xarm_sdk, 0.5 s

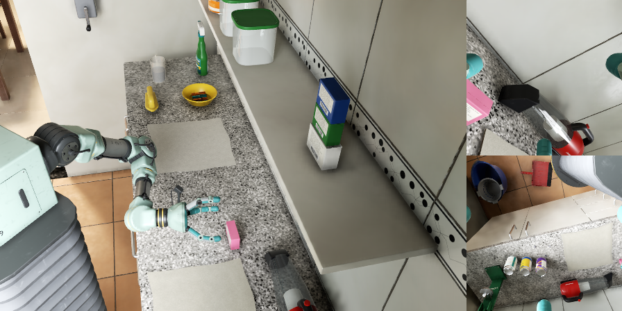R 302 -215 1501, 0 0 -100, 0 100 0, 142, tips 0 -82 147, 71 41 147, -71 41 147. L 421 438 1052, 80 60 -1, 1 1 100, 126, tips 0 71 147, 61 -36 147, -62 -36 147. Camera 921 -308 2069, -39 65 -65, 85 53 3
right.set_servo_cartesian([301.7, -215.4, 1501.0, 180.0, -0.1, 180.0])
right.set_gripper_position(850)
right.move_thumb(0.0, -81.8, 146.7)
right.move_index(70.7, 40.8, 146.7)
right.move_middle(-70.7, 40.8, 146.7)
left.set_servo_cartesian([420.7, 437.9, 1052.0, 90.7, 0.2, 126.9])
left.set_gripper_position(754)
left.move_thumb(0.0, 71.1, 146.5)
left.move_index(61.3, -35.8, 147.0)
left.move_middle(-61.5, -35.5, 146.8)

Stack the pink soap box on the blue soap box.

right.set_servo_cartesian([302.0, -215.5, 1500.9, 180.0, 0.0, 180.0])
left.set_servo_cartesian([411.2, 457.6, 995.0, 90.9, -0.1, 126.3])
left.set_gripper_position(751)
left.move_thumb(0.0, 71.0, 146.6)
left.move_index(61.0, -35.7, 147.0)
left.move_middle(-61.2, -35.3, 146.9)
